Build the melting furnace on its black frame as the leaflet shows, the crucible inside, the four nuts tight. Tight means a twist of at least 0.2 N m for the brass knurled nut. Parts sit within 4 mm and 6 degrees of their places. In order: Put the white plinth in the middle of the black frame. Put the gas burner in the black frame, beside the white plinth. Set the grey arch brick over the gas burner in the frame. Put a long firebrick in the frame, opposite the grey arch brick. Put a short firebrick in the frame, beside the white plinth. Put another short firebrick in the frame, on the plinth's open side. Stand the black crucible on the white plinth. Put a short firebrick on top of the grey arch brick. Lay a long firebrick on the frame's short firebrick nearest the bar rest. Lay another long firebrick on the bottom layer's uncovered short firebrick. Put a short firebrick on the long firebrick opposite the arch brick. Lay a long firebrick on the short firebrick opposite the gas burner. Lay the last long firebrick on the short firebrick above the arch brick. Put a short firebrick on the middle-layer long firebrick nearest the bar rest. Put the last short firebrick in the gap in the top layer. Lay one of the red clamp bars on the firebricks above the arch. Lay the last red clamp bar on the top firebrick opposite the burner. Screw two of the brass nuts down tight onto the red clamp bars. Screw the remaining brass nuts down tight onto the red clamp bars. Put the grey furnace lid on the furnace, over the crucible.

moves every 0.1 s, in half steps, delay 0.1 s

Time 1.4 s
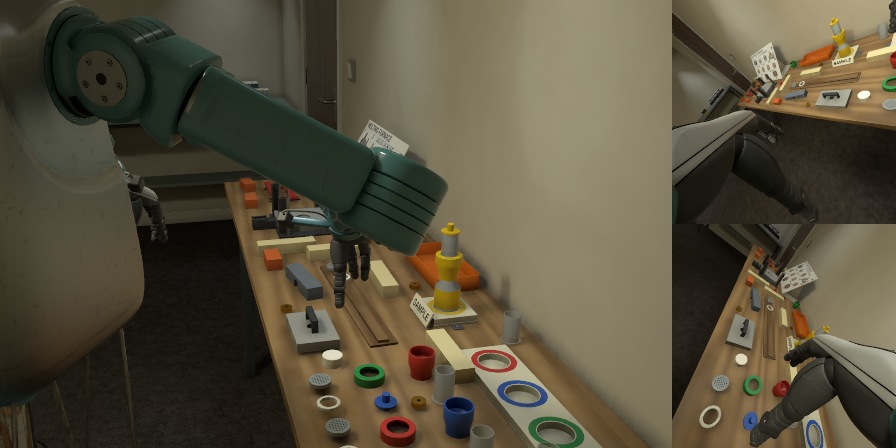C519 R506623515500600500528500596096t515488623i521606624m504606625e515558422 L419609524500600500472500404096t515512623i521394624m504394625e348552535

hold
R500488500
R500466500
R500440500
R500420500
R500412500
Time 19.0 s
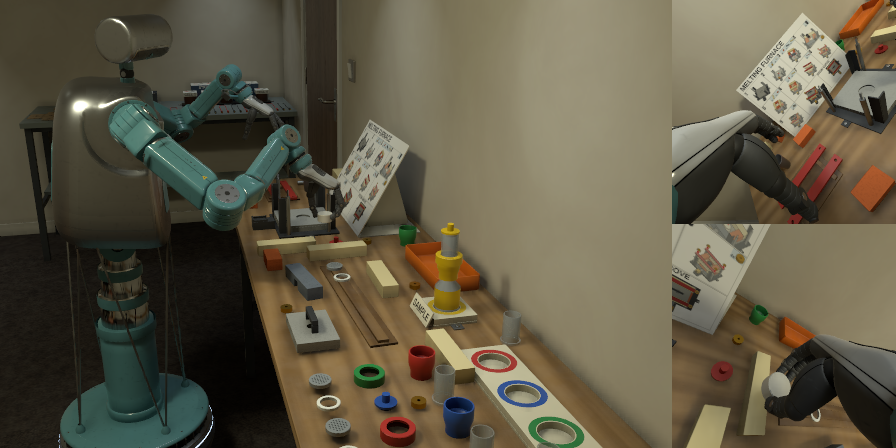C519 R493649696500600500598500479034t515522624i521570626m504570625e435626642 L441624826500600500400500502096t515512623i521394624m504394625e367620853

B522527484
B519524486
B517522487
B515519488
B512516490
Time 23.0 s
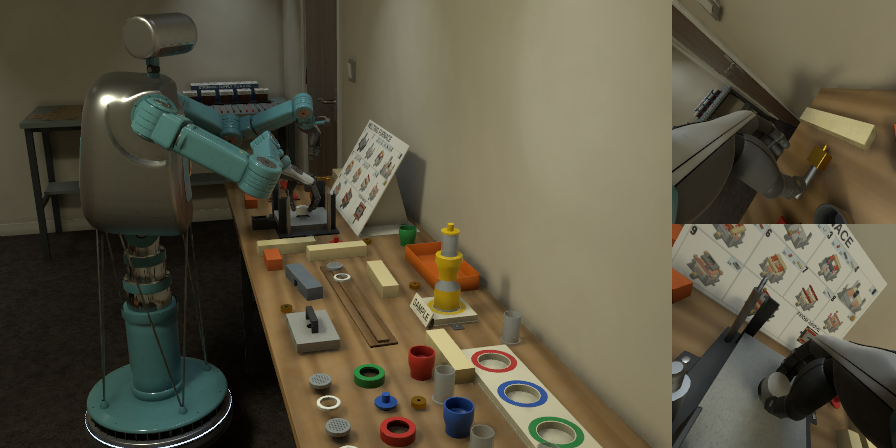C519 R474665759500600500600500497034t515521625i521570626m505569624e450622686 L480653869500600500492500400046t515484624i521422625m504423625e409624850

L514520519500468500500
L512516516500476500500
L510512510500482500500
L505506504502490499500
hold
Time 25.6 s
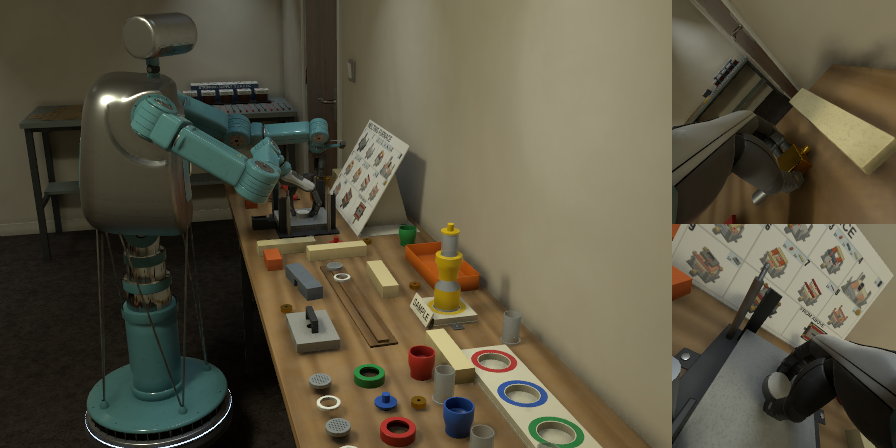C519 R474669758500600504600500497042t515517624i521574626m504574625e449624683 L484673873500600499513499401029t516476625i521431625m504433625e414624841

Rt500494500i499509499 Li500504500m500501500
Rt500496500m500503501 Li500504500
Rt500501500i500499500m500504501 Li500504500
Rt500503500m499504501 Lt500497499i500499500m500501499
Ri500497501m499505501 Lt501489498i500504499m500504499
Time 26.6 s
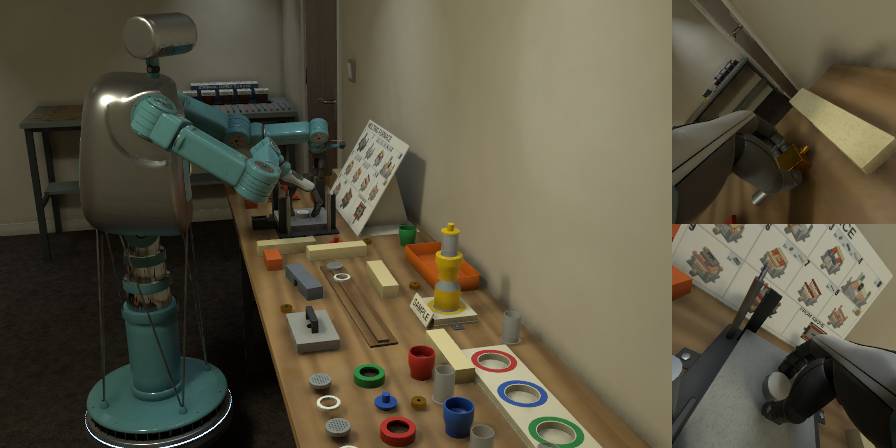C519 R474669758501600504600500497050t515515624i521579625m504580625e449624684 L484673873500600499513499401024t515474624i520435625m504435625e414624841

R500484500 L500480500i500514496
R500468500m500499500 L500466500
R500446500m500497499 L500444500500508500500e494488522
R497420500 L502416499500520500500e489486535
R494400499e523456508 L500396500500530500500e487484539
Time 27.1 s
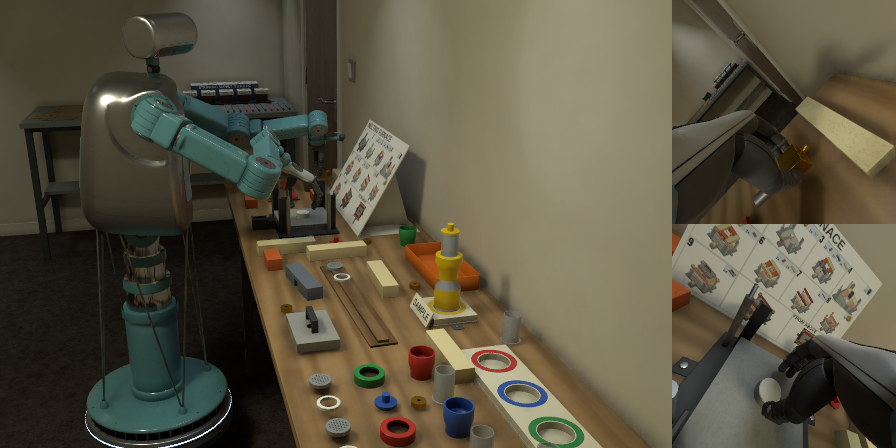C519 R474658758500600504600500497050t515515624i521579625m504579625e451620684 L485661873500600500506500400024t515474624i521435625m504435625e413622845

R489392498e527438507 L499392498500536500500e487480539
R489390498e532412507 L498398494501538502500e489476535
R488390497500500500500e531392502 L499412486501538502500e491478529
R491394487500498500500e521384488 L500430473500538500500
R493396470500496500500e508382467 L499444464498540501500
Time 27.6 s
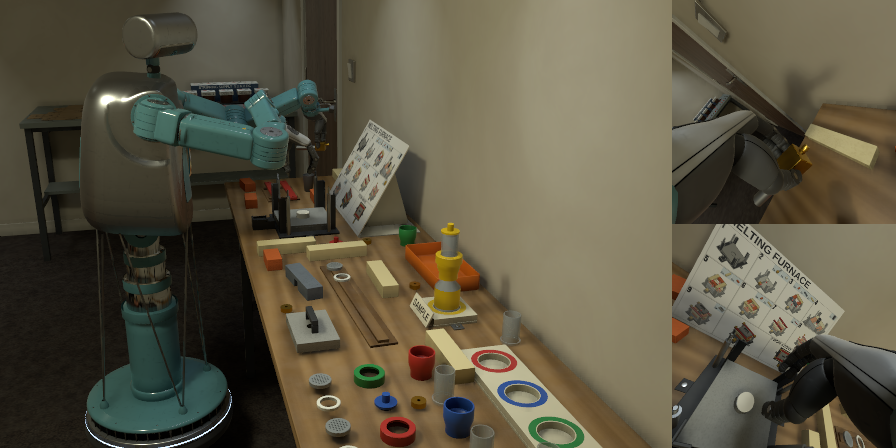C519 R471629757501600505600499498050t515515624i521579625m504579625e458597685 L484637869500600500472500404024t515474624i521435625m504435625e410617854

R497408448498494501500e492390441 L497456455498540501500
R502426427498492501500e480430421 L498468447500538500500
R506446409500490503500e467468400 L499478441500538500500t501479494
R509470397498490501500e456494388 L499488437500540500500
R513484392498490501500 L499492434500540500500
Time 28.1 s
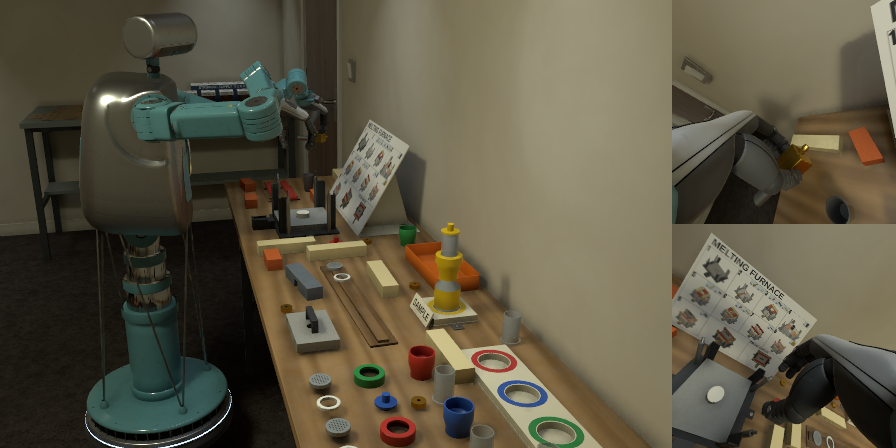C519 R472612737500600504600499505050t515515624i521579625m504579625e452581662 L484629855500600501440500420024t515475624i521435625m504435625e409618855

R512492390498488501500 L497496431498538501500
R509496390499488498500 L497498428498538501500
R503500389499488498500 L497498428500540500500
R496504389498488501500 L497500428500540500500
R487508391498488501500 L494500427500538500500
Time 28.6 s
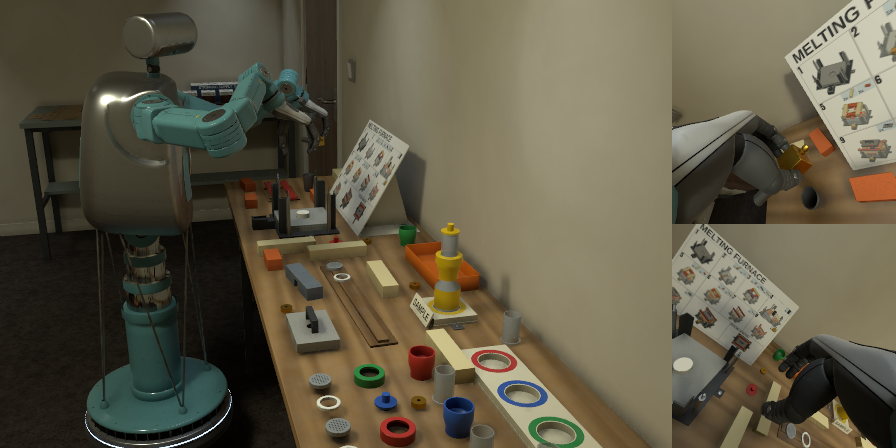C519 R473611708500600503599500517050t515515624i521579625m504579625e430584634 L483629837500600501415500447024t515475624i521435625m504435625e408621853

R477514393497488500500 L492498427500538500500
R466520396497486500500 L488498425498540501500
R459524399498486501500 L485500425498540501500
R451528402498488501500e356498468 L480500425500538500500
R451532405497488500500e359502483 L475500424500538500500
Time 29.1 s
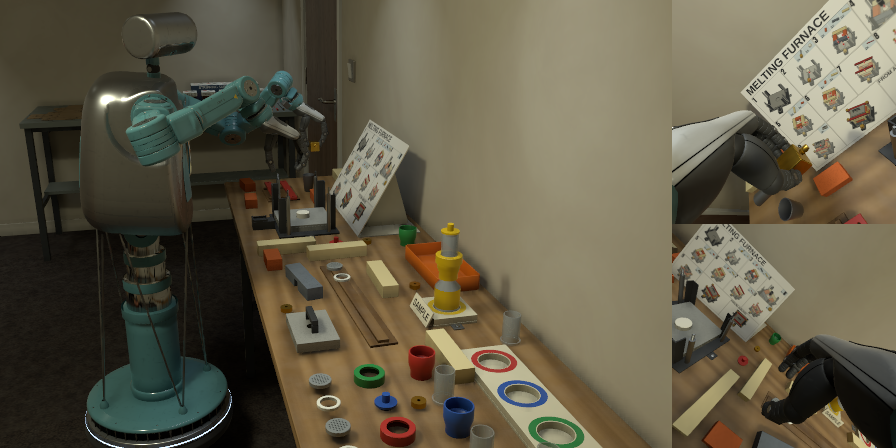C519 R464617681500600502596500528050t515515624i521579625m504579625e394584619 L480629817500600501402500480024t515475624i521435625m504435625e410624849

R452536406499488498500e364506497 L470498421500540500500
R463546408498488501500e390504505 L464498420501540502500
R481558410498490501500e423504509 L459500419500538503500
R506570419498492501500e465504506 L455500417498538501500e505504486
R529578434497494500500 L452500416498540501500t500479494m501509496e509492499
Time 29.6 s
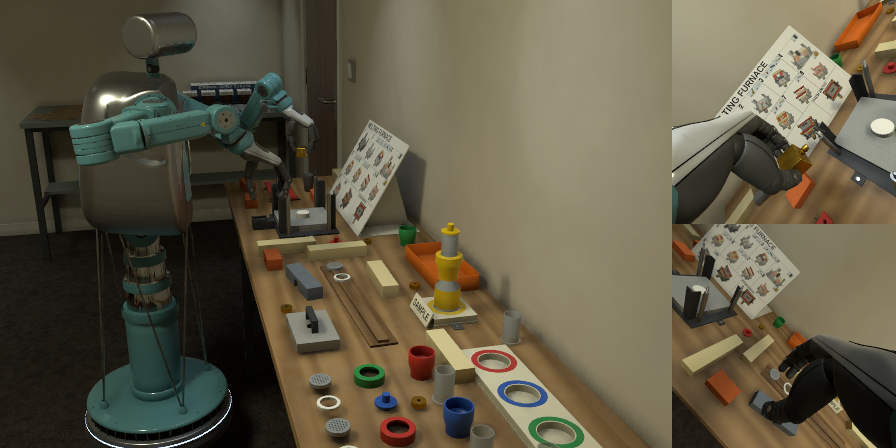C519 R458630658500600501593500537050t515515624i521579625m504579625e369585620 L470629795500600501401500515024t515475624i521435625m504435625e411626845

R547582449497496500500 L450498418500540500500e511490495
R561582461 L449500419500538500500e513498481
R564578469 L448500414498538501500
R561572475 L449500416498540501500
R550560481 L450500418500540500500e518488477
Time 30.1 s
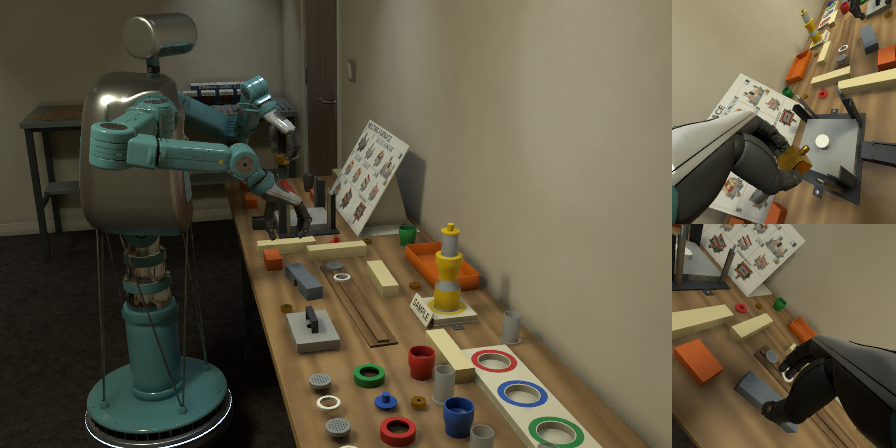C519 R472651647500600501592500539050t515515624i521579625m504579625e383587619 L456630773500600501413500549024t514475624i521436625m504435625e414625839

R539544486 L452506424500540500500e517480485
R526526491 L456516433498538501500e514480495
R512512496 L461528439498538501500e507494493
L469540451498540501500
L475550459498540501500
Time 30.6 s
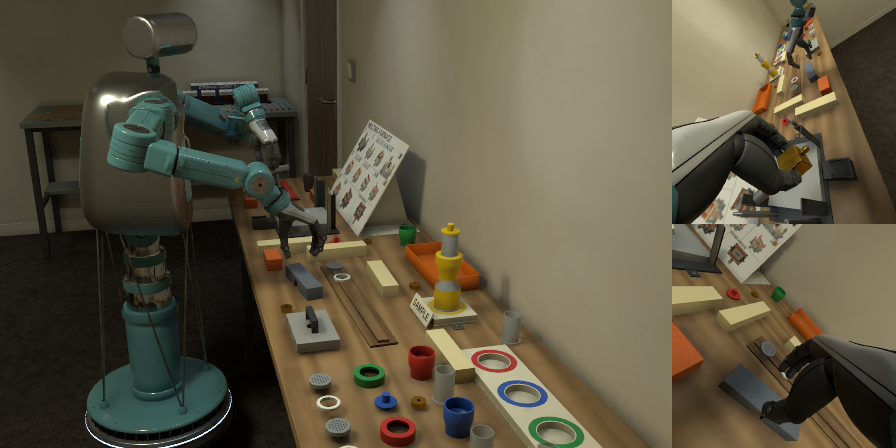C519 R478658645500600500592500539050t515515624i521579625m504579625e390588619 L445635756500600501436500577024t514475624i521436625m504435625e417623836

L482562471500538500500
L488574479500538500500
L493580490500538500500
L498580497500534500500
L500570500500528500500
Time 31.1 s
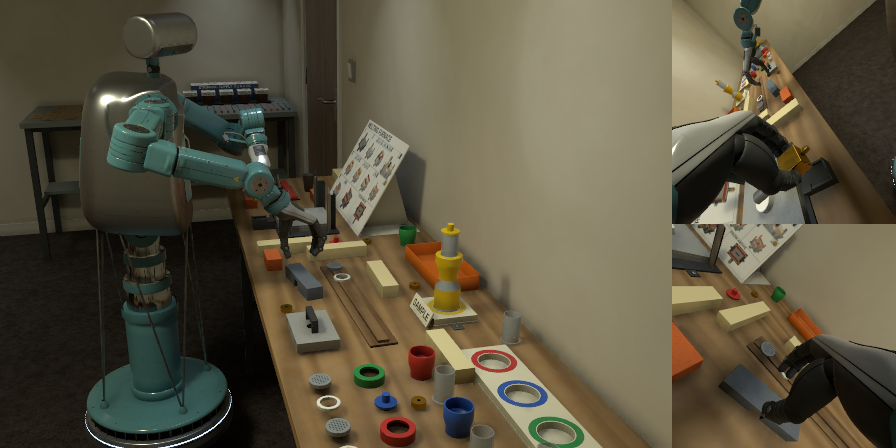C519 R478657645500600500592500539050t515515624i521579625m504579625e390588619 L442655751500600501466500594024t514475624i521436625m504435625e411631837

L500556500500522500500t502478494
L500536500500514500500
L500514500500506500500
hold
L500498500
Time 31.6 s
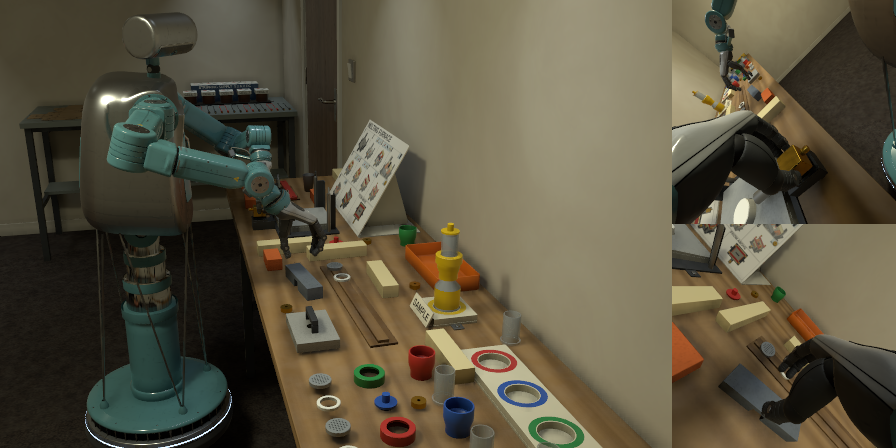C519 R478657645500600500592500539050t515515624i521579625m504579625e390588619 L442663751500600500477500597024t514475624i521436625m504435625e409633837

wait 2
R498516504t500497500i500503500m500503500 L500502500499500496500
R497534507 L499506498498502494500
R496550508t500497500i500503500 L499514498498502494500
R496556505 L500518500
R497552502 L500514500t503478494
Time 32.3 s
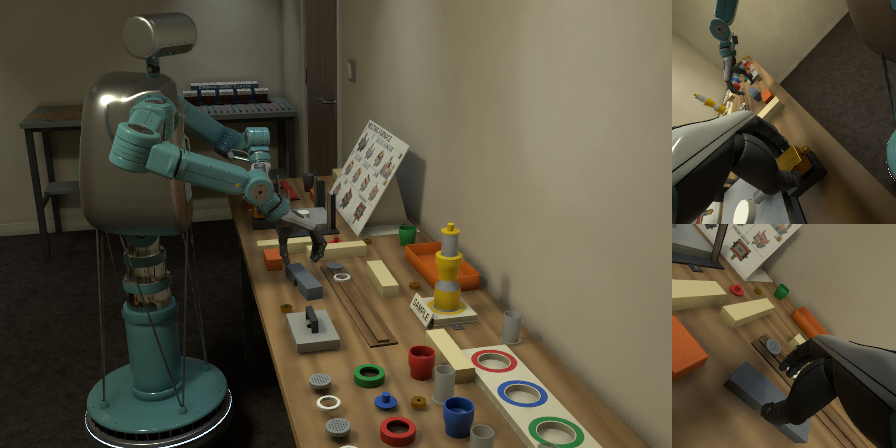C519 R478665646500600500592500539055t515512624i521582625m504582625e393588619 L442665751504600500478501597024t514475624i521436625m504435625e408635838

R500542500
R500526500
hold
hold
hold
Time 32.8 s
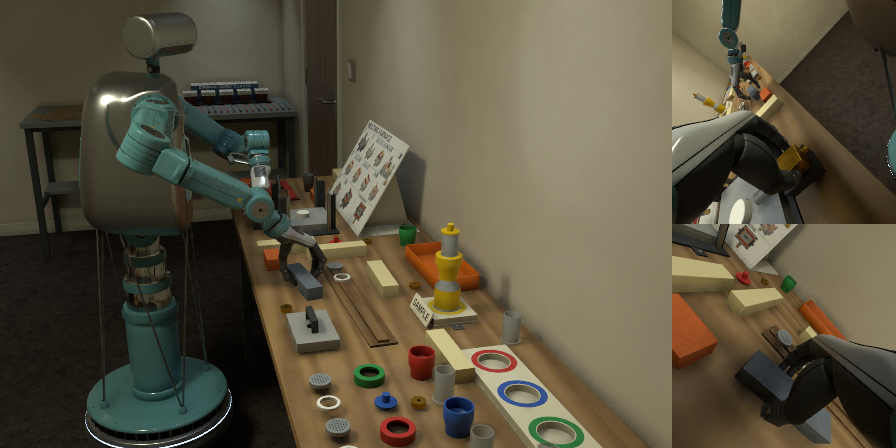C519 R478673647500600500592500539056t515512624i521582625m504582625e396589620 L442667751504600500478501597024t515475624i521436625m504435625e407635838

Rt500506500i500495500m500495500 Lt501489497i500507498m500505498
Lt499500500i500501500m500501500
Ri500495500 Lt500501500i500499500m500499500
Rt500504500i500495500m500495500 Lt500501500i500498500m500498500
Rt500504500i500495500 L500502500t500501500i500498500m500497500
Ri500495500m500496500 Lt500502500i500497500m500497500
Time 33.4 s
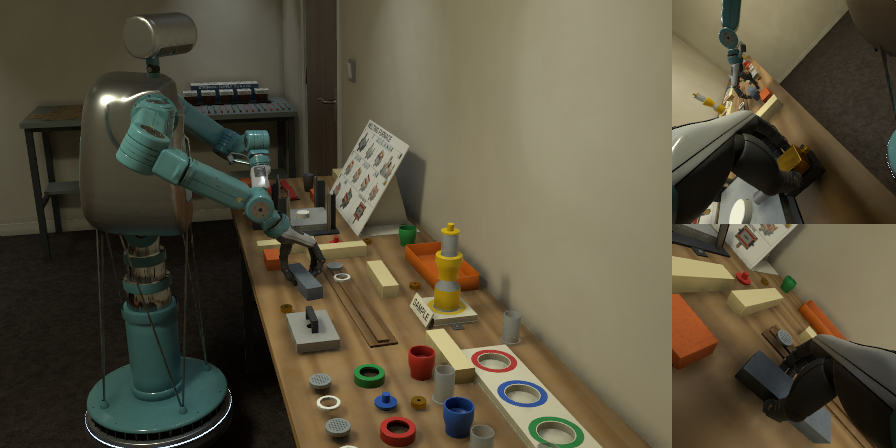C519 R478673647500600500592500539041t515519624i521574625m504575625e396589620 L443667751504600500478501597029t515478624i521433625m504433625e407635838

Rt500504500i500495500m500496500 Lt500505500i500493500m500493500
Rt500504500i501500500m500496500 Lt500504500
Rt500499500i500499500m500501500 Lt500502500
Rt501509499i500494499m500499500 Lt501500500
Rt501517496i499488497m501495498
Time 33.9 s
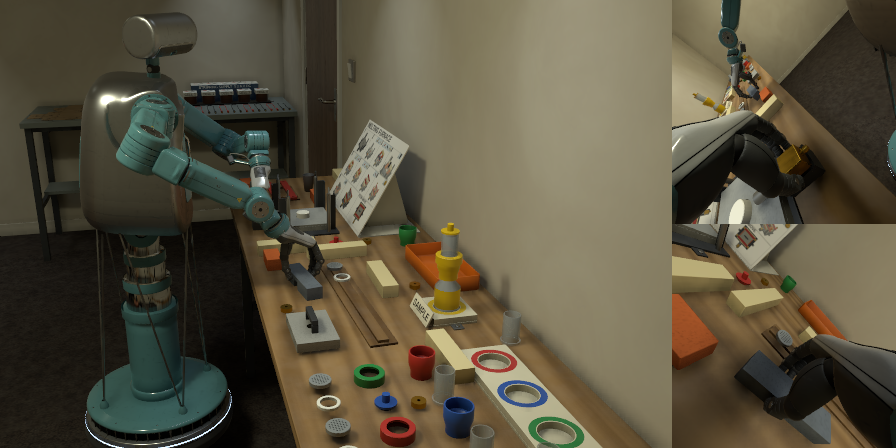C519 R478673647500600500592500539036t515521624i521571625m504572625e396589620 L442667751504600499478501597039t515481624i521426625m504426625e407635838

Rt502524494i499484496m501492498
R500498500 L500496500t500499500
R500492500t502523494i499484496m500492498 L500492500
R500482500 L500482500
R500468500 L500470500
R500446500i500484496 L497460512
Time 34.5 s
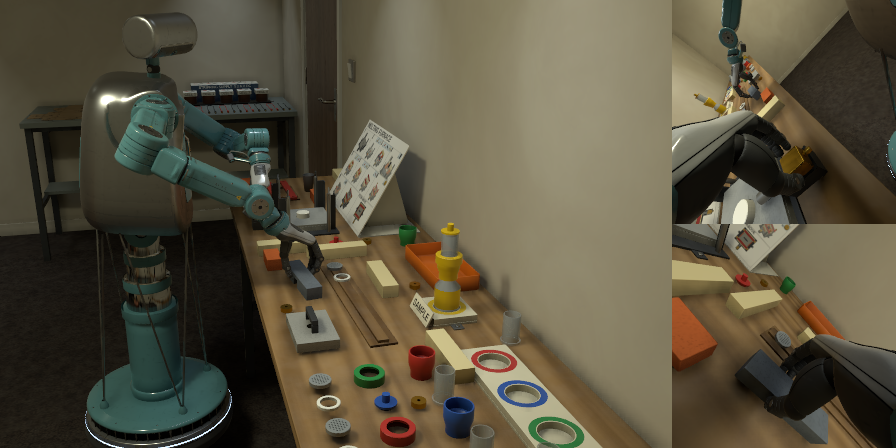C519 R478669646500600500592500539035t515522624i521571625m504571625e394588620 L443663751504600500478501597039t515480624i521426625m504426625e409634838

R501420502 L490454537
R500400500501502502500e465502496 L484462566
R500392500503504500500e470500500 L479478590
R501390502e480496500 L475492602
R501392502501502502500e490496500 L476496606
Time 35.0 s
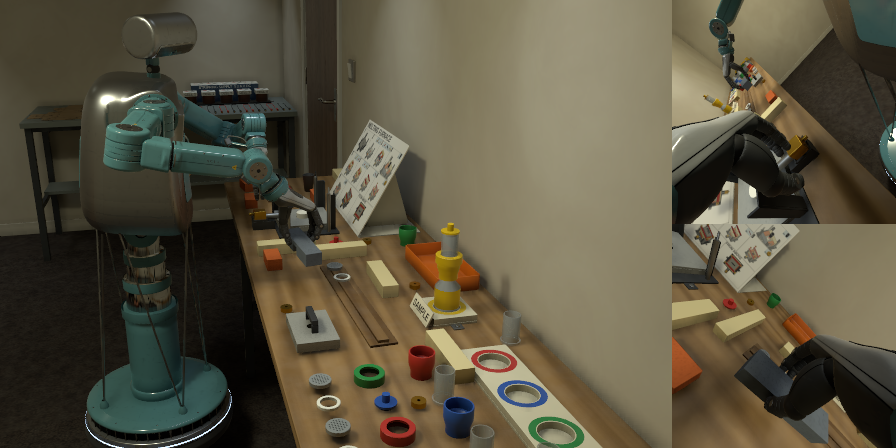C519 R478644647500600501593500537035t515522624i521571625m504571625e387587619 L438656769504600499478502597039t515480624i521426625m504426625e402630853

R499398518500504500500e497500500 L476494606
R492418547501504502500 L473494606501500502500
R489446577501504502500 L474496600
R486476597 L478496592
R483494606500502500500 L482498577
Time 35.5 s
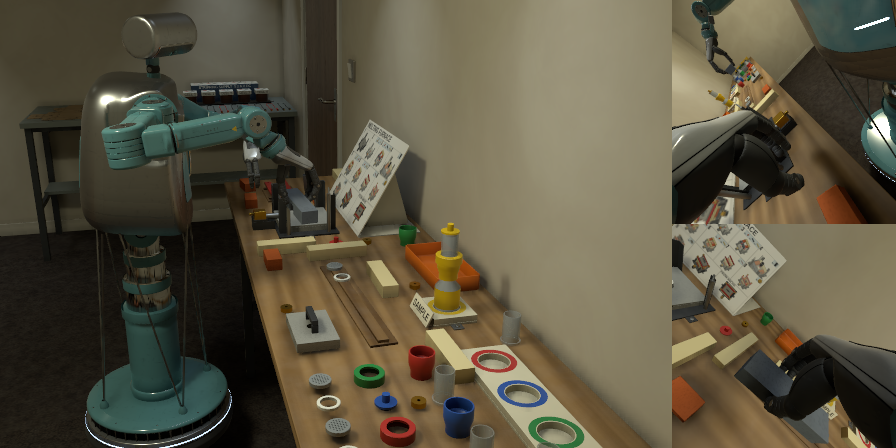C519 R475626661499600502594500534035t515522624i521571625m504571625e389586619 L431654795504600499478501597039t515480624i521426625m504426625e382622873

R481498607502502499500 L488498558
R483500609503502500500 L491498536
R483500609503502500500 L497498517
R483500609
R483498609501502502500
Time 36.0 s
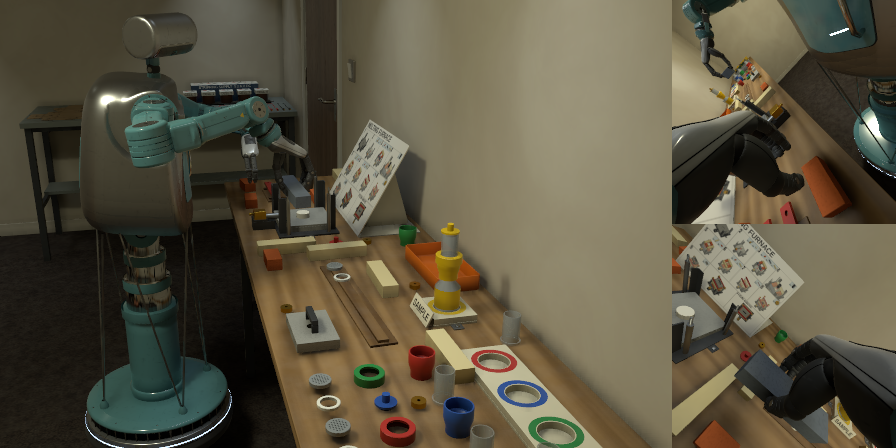C519 R470626690499600503594500533035t515522624i521571625m504571625e404586622 L429654804504600500478501597039t515480624i521426625m504426625e375618878

R483498609503504500500
R483500609503504500500e604496548
R481498607503504500500
R483498606
R483500609501504502500
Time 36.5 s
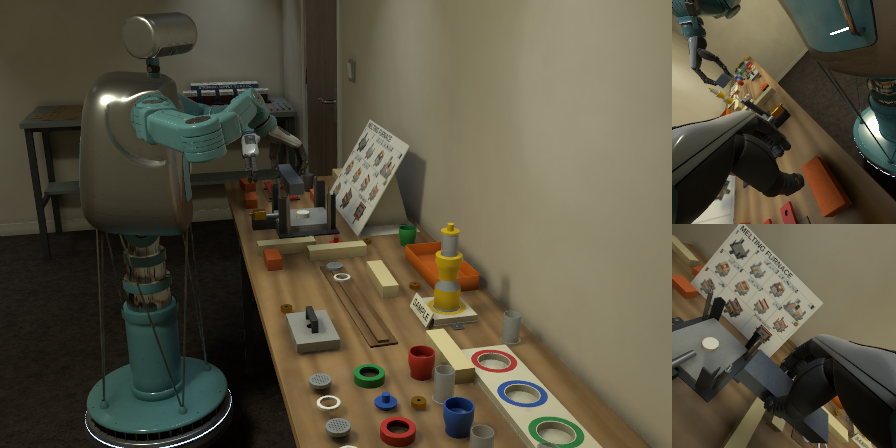C519 R466626718499600504595500530035t515522624i521571625m504571625e432586636 L429654804504600500478501597039t515480624i521426625m504426625e375618877

R483500609501504502500e601494605
R483498609503504500500e587490610
R481498607e573490615
R481502607503504500500e561492621
R481508607
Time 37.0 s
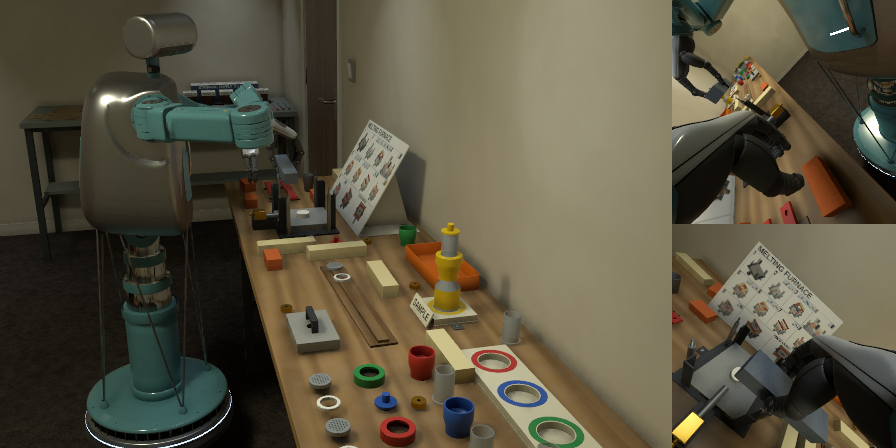C519 R461626747498600506597500526035t515522624i521571625m504571625e454584665 L429654804504600500478501597039t515480624i521426625m504426625e375618877

R484526591502504499500
R489552563
R493562532503502500500
R497554512
R500536503
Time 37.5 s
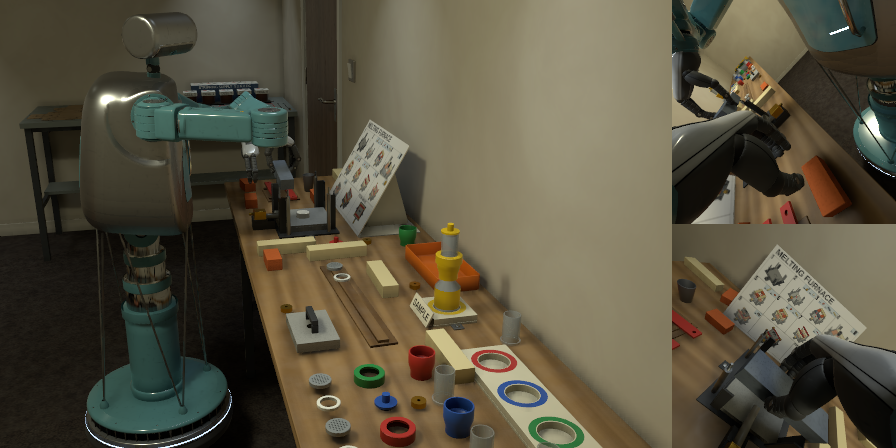C519 R458638761498600507597500524035t515522624i521571625m504571625e458591682 L429654804503600500478501597039t515480624i521426625m504426625e375618877

R500516500500500500500
R499504498
hold
hold
hold
R503500500493502500500
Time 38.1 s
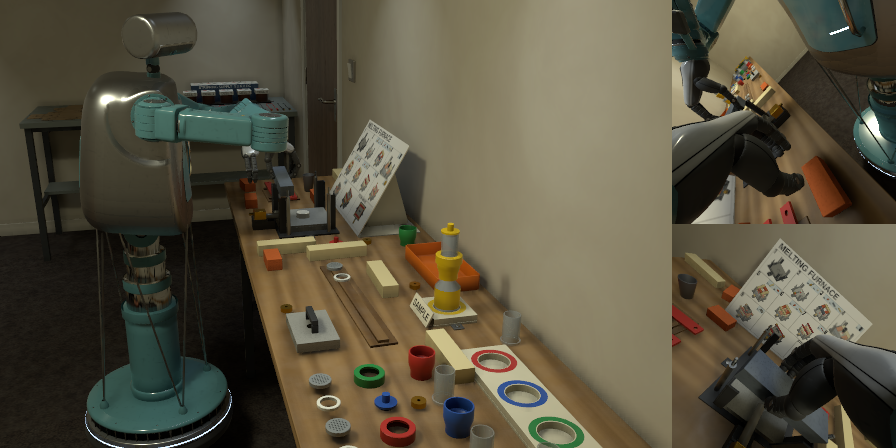C519 R458640761498600507597500524035t515522624i521571625m504571625e458592682 L429654804504600500478501597039t515480624i521426625m504426625e375618877

R506502501488502501500
R503512500490502500500e503494518
R502522499e501502509
R499518496497500500500
R501512494497500500500
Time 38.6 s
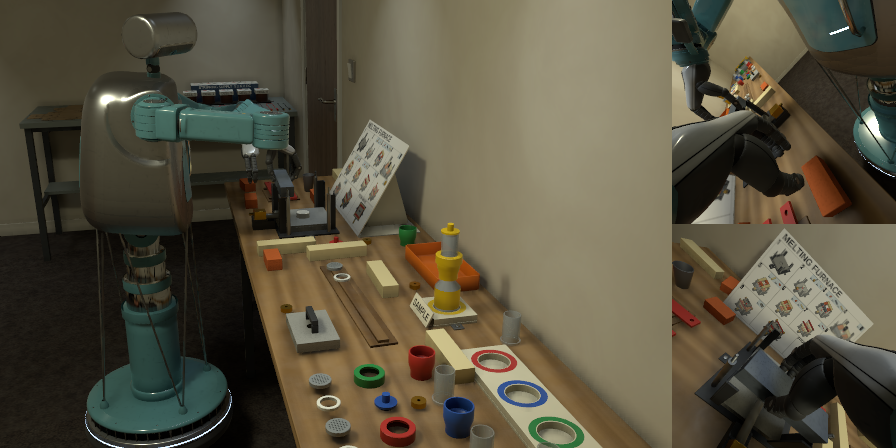C519 R459644761498600501598502522035t515522624i521571625m504571625e459592685 L429654804503600500478501597039t515480624i521426625m504426625e375618877

R499512498493500497500
R498518501489500498500
R496528501490500500500
R496538501
R496548498
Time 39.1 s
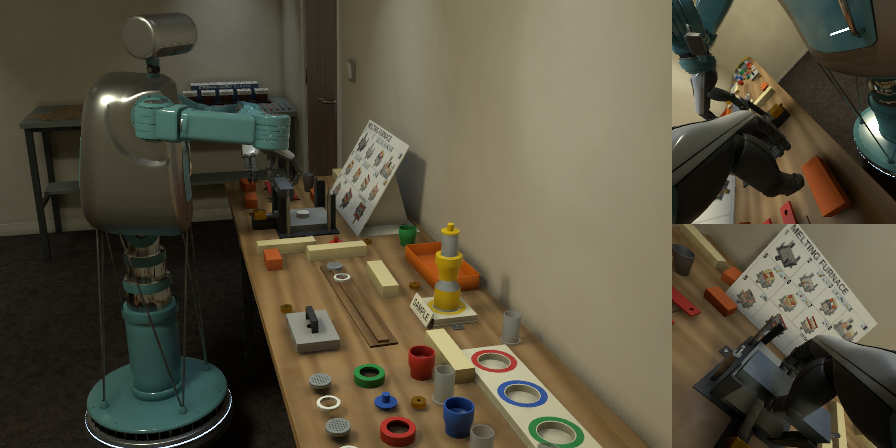C519 R458649761499600495597502522035t516522624i521571625m504571625e459595689 L429654804504600500478501597039t515480624i521426625m504426625e375618878

R499556498
R499560498e495530504
R498564497e495530504
R498562497e494530502
R498550497
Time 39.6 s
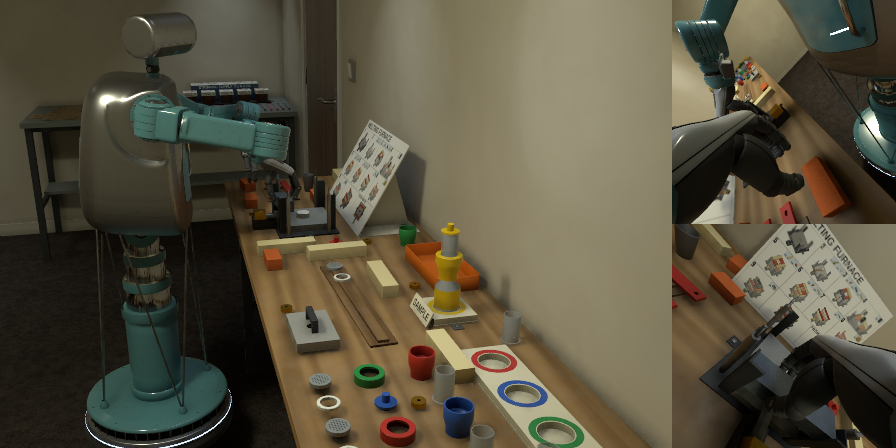C519 R458661761500600495598501522035t515522624i521571625m504571625e458602689 L429654804504600500478501597039t515480624i521426625m504426625e375618877

R496534495
hold
hold
hold
hold
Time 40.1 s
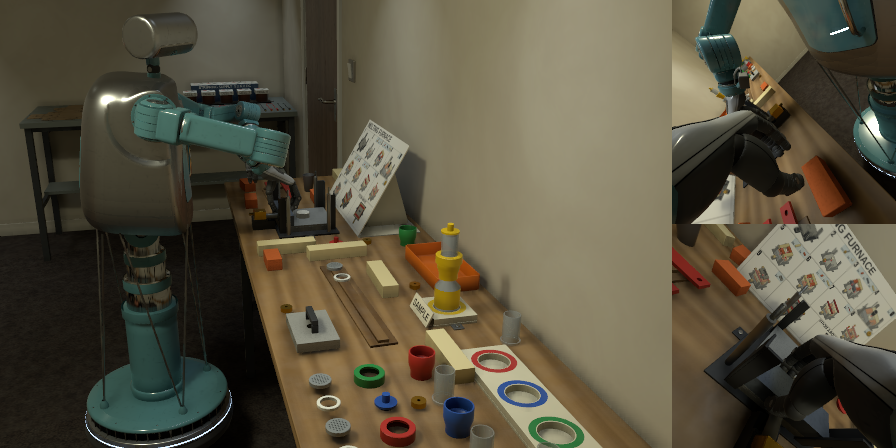C519 R458666761499600495598502522035t516522624i521571625m504572625e457604689 L429654804504600500478501597039t515480624i521426625m504426625e375618877

Rt500512498i500492499m500496499
Rt500501500i500500501m500499500
Rt500499500i500501500m500501500
Rt500498500i500501500m500502500
R500502500t500498500i500501499m500502500
Rt500497500i500502500m500503500
Rt500495500i500506500m500505500
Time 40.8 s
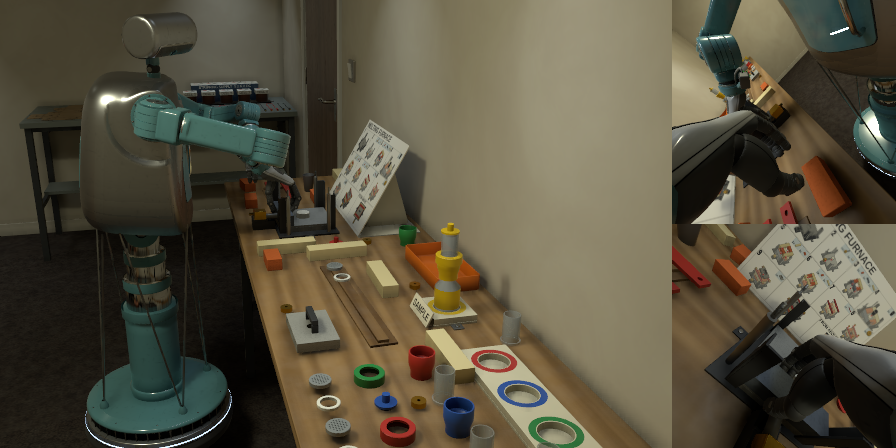C519 R458667760499600495597502522040t516519625i522574625m504574626e457604689 L429654804504600500478501597039t515480624i521426625m504426625e375618877

hold
hold
Ri499501500
R500488500 L500492500
R500470500 L500476500
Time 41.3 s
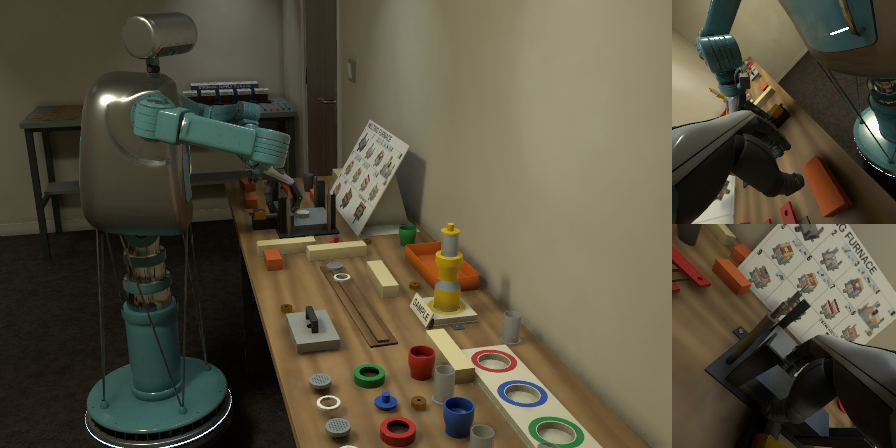C519 R458666761499600495597502522050t515515624i521579626m504579626e457604689 L429654804503600500478501597039t515480624i521426625m504426625e375618877

R500448500 L500458500
R500428500 L500444500
R501412502e509444499 L500444500
R500404500 L500454500
R500406500 L500470500
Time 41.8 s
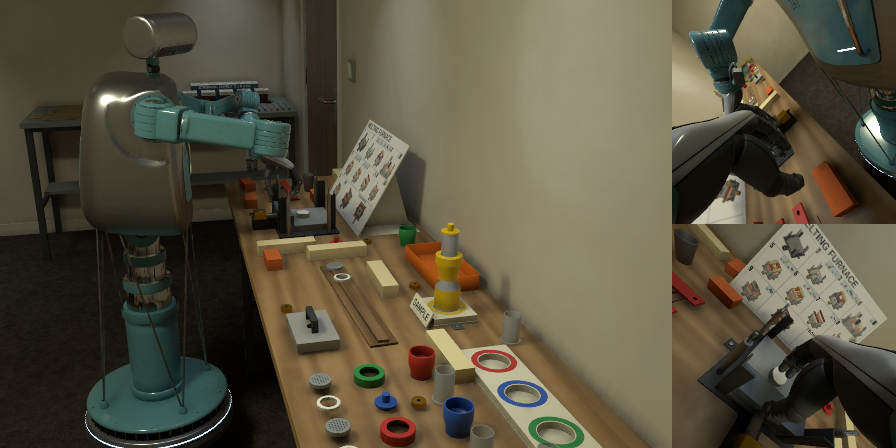C519 R458649761499600495597502522050t515515624i521579626m504579626e459592689 L429642804504600500478501597039t515480624i521426625m504426625e379614878

R500416500
R500430500
R500446500e498458504
R501466502e498462501 L500500500
R501484502
